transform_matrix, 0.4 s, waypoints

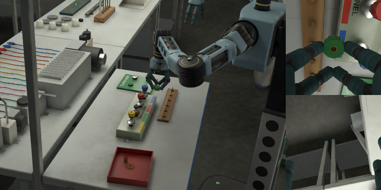R 426 -205 285, 0 0 -100, 0 100 0, 112, tips 19 -66 131, 19 66 131, -19 66 131, -19 -66 131. L 377 283 124, 1 1 -100, 93 36 1, 22, tips 19 19 131, 19 -19 131, -19 -6 127, -19 6 127. Base. Camera -331 1830 981, 40 -79 -47, -88 -48 6
right matrix: -1.000 0.000 -0.002 0.426 0.000 1.000 -0.001 -0.205 0.002 -0.001 -1.000 0.285; gripper: 0.112; thumb: 0.019 -0.066 0.131; index: 0.019 0.066 0.131; middle: -0.019 0.066 0.131; ring: -0.019 -0.066 0.131
left matrix: -0.364 0.931 0.007 0.377 0.931 0.364 0.007 0.283 0.004 0.010 -1.000 0.124; gripper: 0.022; thumb: 0.019 0.019 0.131; index: 0.019 -0.019 0.131; middle: -0.019 -0.006 0.127; ring: -0.019 0.006 0.127
base: 0.000 0.000 0.000

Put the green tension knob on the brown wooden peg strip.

right matrix: -1.000 0.000 -0.001 0.426 0.000 1.000 0.000 -0.205 0.001 0.000 -1.000 0.285
left matrix: 0.534 0.846 0.003 0.350 0.846 -0.534 0.000 0.223 0.002 0.002 -1.000 0.115; gripper: 0.007; thumb: 0.019 0.006 0.127; index: 0.016 0.003 0.122; middle: -0.019 0.000 0.124; ring: -0.019 -0.001 0.124
